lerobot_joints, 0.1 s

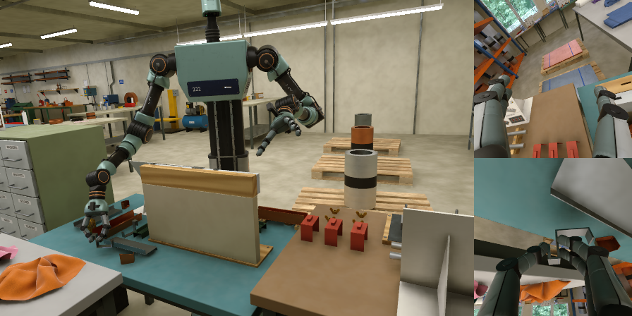R joints 4 24 61 43 -42 -124, 511 -418 70, 48 10 -87, -19 98 0, 13, tips 0 -15 145, 12 15 147, -12 15 147. L joints -15 36 130 17 -42 76, 536 287 426, 91 -14 -39, -34 -78 -52, 126, tips 0 75 145, 12 -74 147, -12 -74 147. Torso joints 878. Base. Camera 1520 326 614, -96 -17 -23, -15 99 -6
{"right_j1.pos": 4.4, "right_j2.pos": 23.9, "right_j3.pos": 61.1, "right_j4.pos": 43.0, "right_j5.pos": -41.8, "right_j6.pos": -123.6, "right_grip.pos": 10, "right_thumb_x.pos": 0.0, "right_thumb_y.pos": -14.8, "right_thumb_z.pos": 145.3, "right_index_x.pos": 11.5, "right_index_y.pos": 14.7, "right_index_z.pos": 146.8, "right_middle_x.pos": -11.5, "right_middle_y.pos": 15.0, "right_middle_z.pos": 146.8, "left_j1.pos": -15.3, "left_j2.pos": 35.5, "left_j3.pos": 129.7, "left_j4.pos": 16.6, "left_j5.pos": -42.4, "left_j6.pos": 76.0, "left_grip.pos": 100, "left_thumb_x.pos": 0.0, "left_thumb_y.pos": 75.1, "left_thumb_z.pos": 145.5, "left_index_x.pos": 11.5, "left_index_y.pos": -74.1, "left_index_z.pos": 146.5, "left_middle_x.pos": -11.5, "left_middle_y.pos": -74.1, "left_middle_z.pos": 146.5, "t1.pos": 877.7, "forward.pos": 0.0, "left.pos": 0.0, "turn_left.pos": 0.0}

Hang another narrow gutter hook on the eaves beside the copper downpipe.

{"right_j1.pos": 4.3, "right_j2.pos": 23.8, "right_j3.pos": 61.5, "right_j4.pos": 42.0, "right_j5.pos": -41.9, "right_j6.pos": -120.9, "right_grip.pos": 0, "right_thumb_x.pos": 0.0, "right_thumb_y.pos": -7.6, "right_thumb_z.pos": 142.6, "right_index_x.pos": 11.5, "right_index_y.pos": 8.8, "right_index_z.pos": 144.8, "right_middle_x.pos": -11.5, "right_middle_y.pos": 9.9, "right_middle_z.pos": 145.3, "left_j1.pos": -15.4, "left_j2.pos": 35.6, "left_j3.pos": 129.8, "left_j4.pos": 16.5, "left_j5.pos": -42.4, "left_j6.pos": 76.1, "left_grip.pos": 100, "left_thumb_x.pos": 0.0, "left_thumb_y.pos": 75.2, "left_thumb_z.pos": 145.4, "left_index_x.pos": 11.5, "left_index_y.pos": -74.1, "left_index_z.pos": 146.5, "left_middle_x.pos": -11.5, "left_middle_y.pos": -74.1, "left_middle_z.pos": 146.5, "t1.pos": 877.7, "forward.pos": 0.0, "left.pos": 0.0, "turn_left.pos": 0.0}
